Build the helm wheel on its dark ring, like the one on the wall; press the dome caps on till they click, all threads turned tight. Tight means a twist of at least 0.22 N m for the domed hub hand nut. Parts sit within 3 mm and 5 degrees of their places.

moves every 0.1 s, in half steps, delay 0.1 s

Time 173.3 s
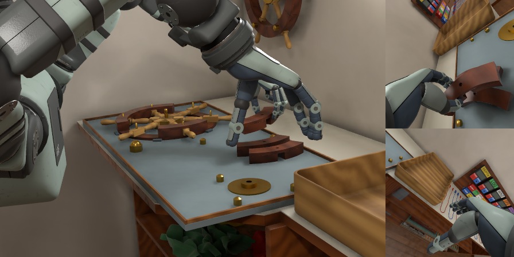C516 R521547416500600500598500521081t513490603i518589604m503590605r489590602e441521389 L535582579502600499409502541029t513482604i520442606m505441605r492465547e456501569

L441500615498446499500
L441500615497448500500
L441500615497448500500
L440500612497448500500
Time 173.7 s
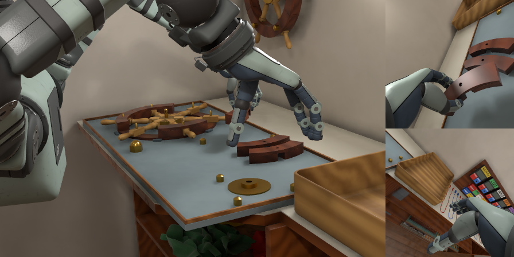C516 R521548416500600500598500521081t513490603i518589604m503590605r489590602e441521389 L523582603503600498400503503029t513482604i520442606m505441605r491464547e449497574

L439500613499446502500
L442500613497448500500
L441498615498448499500
L442498613498448499500
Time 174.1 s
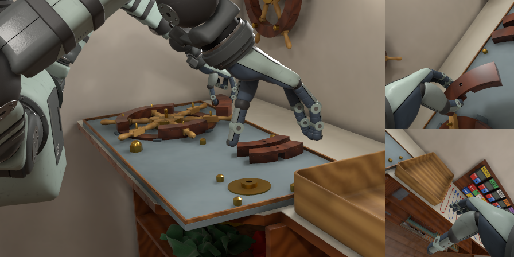C516 R521548416500600500598500521081t513490603i518589604m503590605r489590602e442521389 L511583626504600497406502465029t513482604i520442606m505441605r491464547e445496580

L442500613497446500500
L442500613497446500500
L442500613497448500500
L442500613497448500500
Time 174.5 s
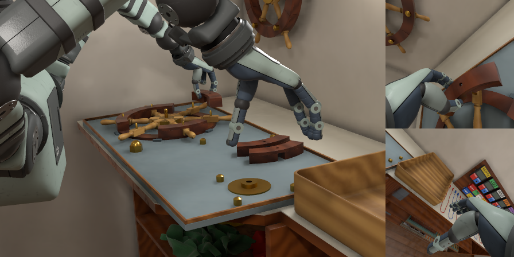C516 R521548416500600500598500521081t513490603i518589604m503590605r489590602e442521389 L498583650505600497427501432029t513482604i520442606m505441605r491464547e443499588

L443506606497450500500
L450518594497456500500
L465528567499468502500
L482532534500484500500
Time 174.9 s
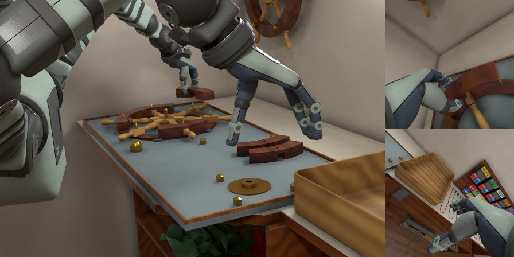C516 R521547416500600500598500521081t513490603i518589604m503590605r489590602e442521389 L488586671505600496453499412029t513482604i520442606m505441605r491464547e443505597

L492524509
L497510500
hold
L500498497
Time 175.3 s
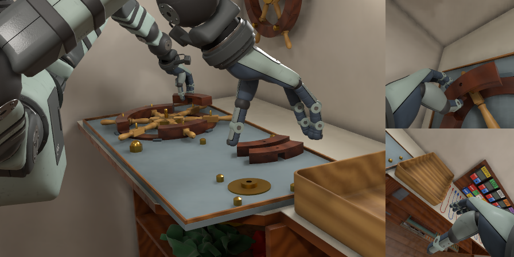C516 R521547416500600500598500521081t513490603i518589604m503590605r489590602e442521389 L486590674506600496457499410029t513482604i520442606m505441605r491464547e444506598

hold
L498500499i498511497m500508498r500499499
L500504497500500497500
L498508496498502496500
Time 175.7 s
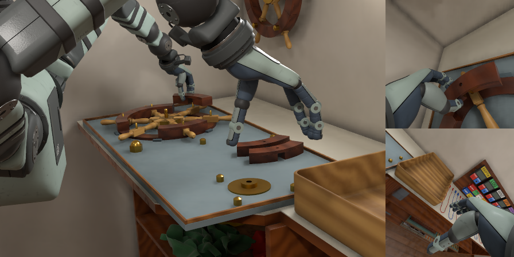C516 R521547416500600500598500521081t513490603i518589604m503590605r489590602e442521389 L486591674506600496457499410029t513482604i520442606m506441605r491464547e444507599

L498510496498502496500
L497508497498500496500
L493506496497500497500
L490504494497500497500
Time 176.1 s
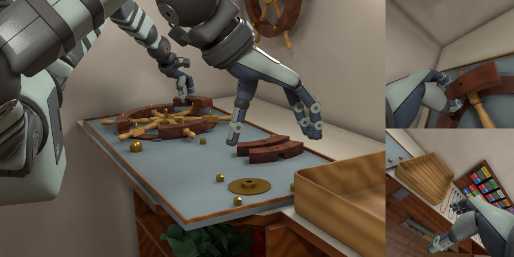C516 R521547416500600500598500521081t513490603i518589604m503590605r489590602e442521389 L486593673508599495456499410029t513482604i520442606m506441605r491463546e443507600

L491504495
L494504498
L498504499
L501504496
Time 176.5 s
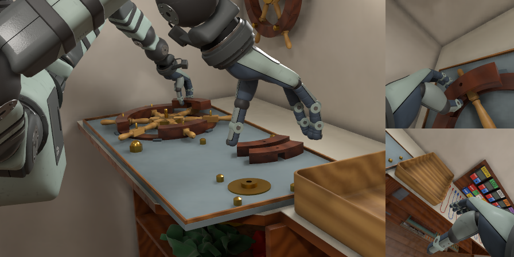C516 R521547416500600500598500521081t513490603i518589604m503590605r489590602e442521389 L485594672509599494456499410029t513482604i520442606m506441605r491463546e442507600

L501504496502500501500
L501504496505500504500
L501506498505500507500
L500508500503500505500
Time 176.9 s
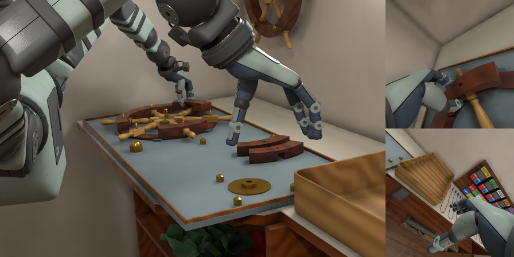C516 R521547416500600500598500521081t513490603i518589604m503590605r489590602e442521389 L486596672506600496456499410029t512482604i520442606m506441605r491463546e445508599

L497510500502500504500
L497510500502500501500
L498510499
L498506499
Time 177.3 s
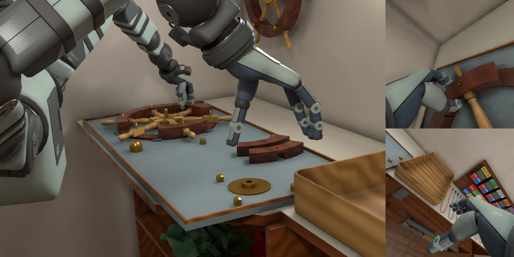C516 R521547416500600500598500521081t513490603i518589604m503590605r489590602e442521389 L486598672505600497456500410029t512482604i520442606m506441605r491463546e446509599

L498502499
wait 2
L497504500t501487497i499507498m499506498
Lt500497500i500502500m500501500
Lt500501500i500499500m500499500
L497502500
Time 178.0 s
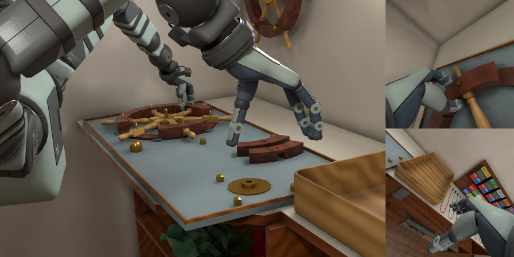C516 R521548416500600500598500521081t513490603i518589604m503590605r489590602e442521389 L486598672505600497456500410031t512484605i520441606m506440606r491463546e446509599

L497500500t500501500i500499500m500499500
L498494499i500499500m500499500
L498482499t500503500i500496500m500496500
L500470497500502500500t500506500i500492500m500494500r500501503
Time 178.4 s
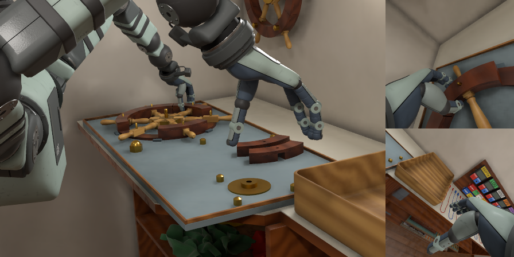C516 R521547416500600500598500521081t513490603i518589604m503590605r489590602e442521389 L486597672505600497456499410034t512485605i520439606m506438606r491463546e446508599

L506454484500508500500t500504500i500494500r500501504e496480476
L517444464503518500500r500501504
L532458433503534500500r500501505
L546482408503548500500
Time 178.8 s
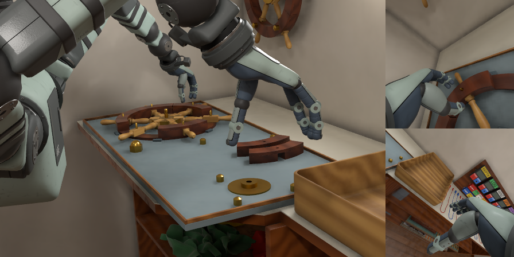C516 R521547416500600500598500521081t513490603i518589604m503590605r489590602e442521389 L490588664504600498444501417044t512489605i520433606m506433606r491465551e444503592

L553498396503554500500t500499500r501501504
L554502394503556500500
L554502394502556501500
L553502396502556501500
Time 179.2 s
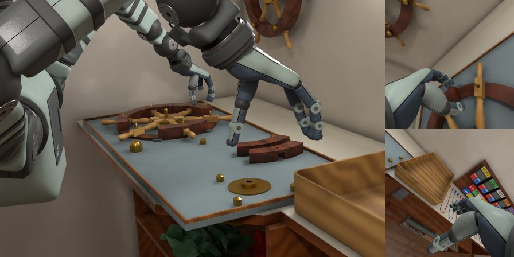C516 R521548416500600500598500521081t513490603i518589604m503590605r489590602e442521389 L502588643503600498417502445043t512488605i520433606m506433606r492466555e446499585

L554502394502556501500
L553502396501556498500
L554502394501556498500
L553502396502556501500
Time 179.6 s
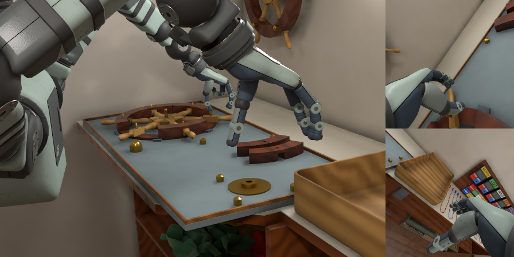C516 R521548416500600500598500521081t513490603i518589604m503590605r489590602e442521389 L513589620503600499402503483043t512488605i520433606m506433606r492466555e449499580

L553502396502556501500
L553502396500556500500
L553502396500554500500
L553502396500554500500
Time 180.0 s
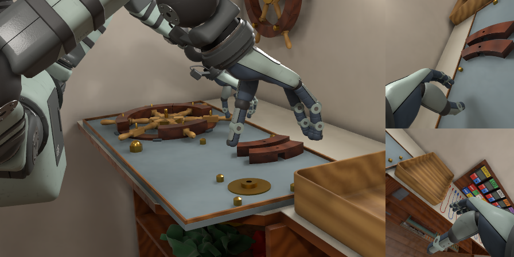C516 R521548416500600500598500521081t513490603i518589604m503590605r489590602e442521389 L525589598502600499403502523043t512488605i520433606m506433606r492466555e454502576

L553502396502556501500
L553502396502556501500
L553502396500554500500
L552502397500554500500
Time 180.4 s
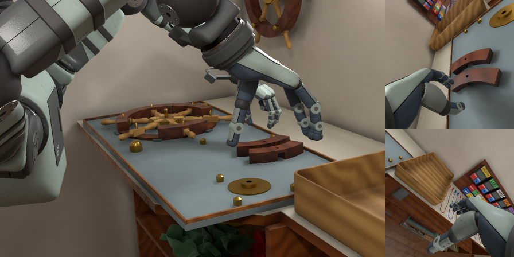C516 R521548415500600500598500521081t513490603i518589604m503590605r489590602e441521389 L537590576501600500420500560043t512488605i520433606m506433606r492466555e463510573

L546504408500550500500
L540508421500542500500
L525516451498526499500
L511520475498514499500
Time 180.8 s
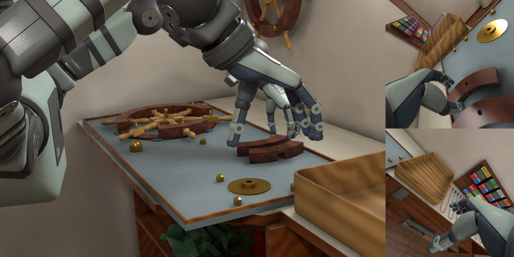C516 R521548415500600500598500521081t513490603i518589604m503590605r489590602e441521389 L546592560500600501441500581043t512488605i520433606m506433606r492466555e471522573

L501514493
hold
hold
hold
L497504503
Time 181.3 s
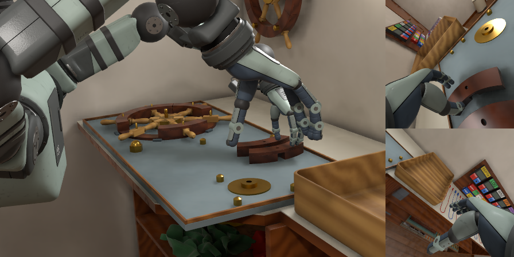C516 R521548415500600500598500521081t513490603i518589604m503590605r489590602e441521389 L547594558500600500443500582043t512488605i520433606m506433606r492466555e472524573

L497512503499498502500
L497518503
L497522503
L497520503
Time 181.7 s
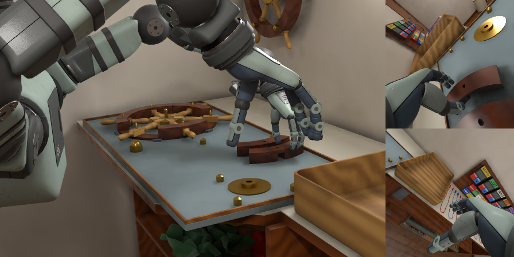C516 R521548415500600500598500521081t513490603i518589604m503590605r489590602e441521389 L547597559500600500443500582043t512488605i520433606m506433606r492466555e472525573

L496516502
L497508500
hold
hold
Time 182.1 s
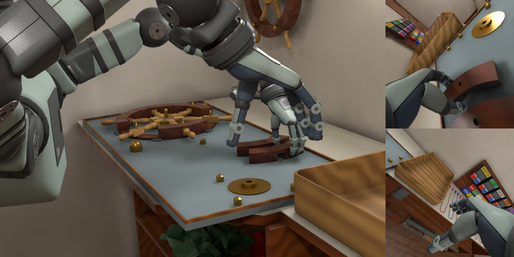C516 R521548415500600500598500521081t513490603i518589604m503590605r489590602e441521389 L547600559500600500443500582043t512488605i520433606m506433606r492466555e473527573

hold
Lt500496500i500504500m499504500
Lt500495500i500506500m499506500
hold
Lt500495500i500507500m500506500
Lt500495500i500507500m500506500
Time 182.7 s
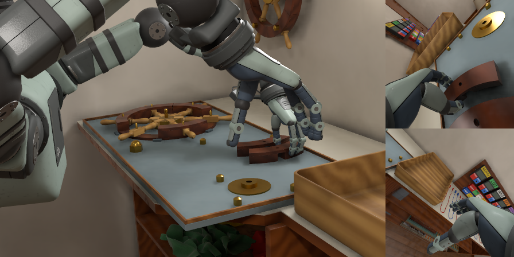C516 R521548415500600500598500521081t513490603i518589604m503590605r489590602e441521389 L547600559500600500443500582033t512484605i520438606m505438606r492466555e473527573

Lt501500500i500507500m500501500
Lt501495499i499503499m500502499
Lt501486497i499505498m500505498r500500498
Lt502478494i499508497m500509496
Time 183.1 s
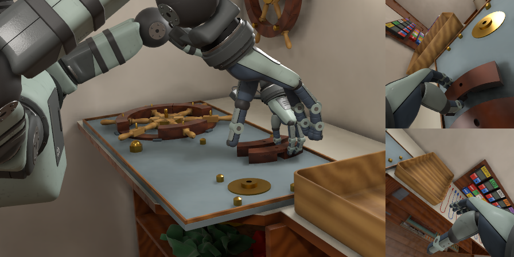C516 R521548415500600500598500521081t513490603i518589604m503590605r489590602e441521389 L547600559500600500443500582031t513484605i520442606m505440606r492466555e473527573

Lt502478494i499510497r500500498
L496496502i499511497m500510496r500500498
L496494502r500500498
L497486500r500500498
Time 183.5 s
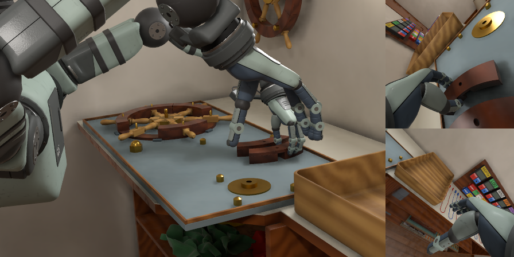C516 R521548415500600500598500521081t513490603i518589604m503590605r489590602e441521389 L547599559500600500443500582029t513482604i520442605m506441605r492466552e473526573

L497476500m499510497r500500498
L497456503
L495432506500498500500r500500498
L484428528500490500500
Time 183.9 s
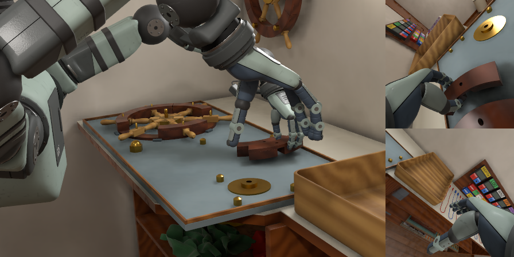C516 R521548415500600500598500521081t513490603i518589604m503590605r489590602e441521389 L547593559500600500443500582029t513482604i521442605m505441605r492466550e471522574

L466448566500478500500r500500498
L455474595497468500500
L450490607497464500500
L447498610497464500500r499499499
